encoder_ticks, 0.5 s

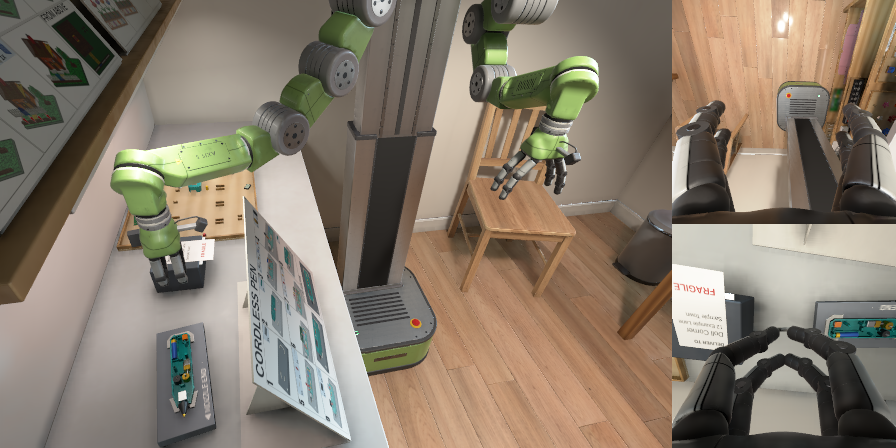R joints 58 34 8 55 138 122 72, 368 -654 121, 0 1 -100, 99 14 0, 7, tips 19 -12 145, 18 11 146, -18 6 146, -18 -5 146. L joints -5 -58 91 84 111 158 -154, 348 171 253, 0 0 -100, 0 -100 0, 126, tips 18 74 147, 18 -74 147, -18 -74 147, -18 74 147. Torso joints 824. Base. Camera 981 -468 734, -75 20 -63, 22 97 5
2707,2436,2138,2679,3623,3431,2867,7,19,-12,145,18,11,146,-18,6,146,-18,-5,146,1989,1383,3088,2999,3312,3848,299,126,18,74,147,18,-74,147,-18,-74,147,-18,74,147,824,0,0,2048

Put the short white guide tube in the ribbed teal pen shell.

2700,2484,2081,2619,3689,3316,2937,0,19,-7,144,18,4,143,-18,-2,142,-18,3,142,1989,1382,3088,2999,3312,3848,298,126,18,74,147,18,-74,147,-18,-74,147,-18,74,147,824,0,0,2048
